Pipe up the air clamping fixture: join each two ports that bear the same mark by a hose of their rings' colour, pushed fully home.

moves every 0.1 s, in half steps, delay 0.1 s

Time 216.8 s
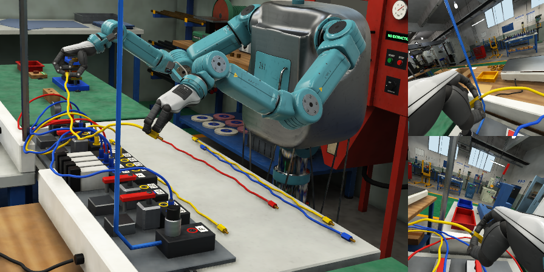C516 R399594719484587453402479496002t518535606i519558607m506545563e487590780 L474594572451587490520522596001t518465606i521443608m507455562e567587627

R488502427484512490500e491468452 L457500497512472517500
R495500422484512490500e492466457 L468500504512472517500
R505500421484512490500 L480500514510472519500
R519500416484512492500 L494500525509472521500
R535500412485512492500 L514504536507474522500
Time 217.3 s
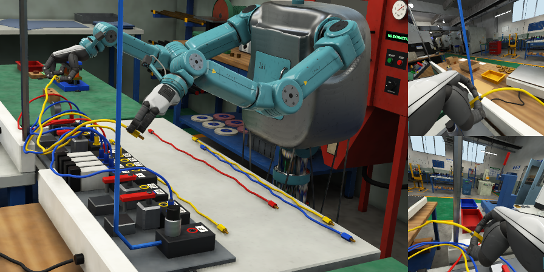C516 R398594699486581443401489508002t518535606i519558607m506545563e485582766 L465594573441579486492512599001t518465606i521443608m507455562e555582633

R550500409487512493500 L531502549506476524500e528558521
R563500413491510494500 L549504560504480524500
R572500419493508494500e523510467 L563504569500482523500
R578500427493508494500e514508485 L568514573498484522500
R581502434493506494500e508506494 L570526573497484522500
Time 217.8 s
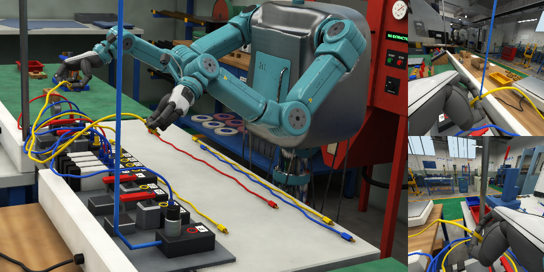C516 R412594676485576437402496518002t518535606i519558607m506545563e491582753 L476594587429566475471504596001t518465606i521443608m507455562e563598640

R582504444495506497500e505506497 L563546568491480520500t503489494
R576504459497504497500e506512500 L553568559484478521500e569564554
R565506479497502497500t502510494e504516509 L538586547481478518500e565546535
R554508499e501520519 L523596531480480514500e549530525
R544508513e502526525 L509600515481482512500e522518526
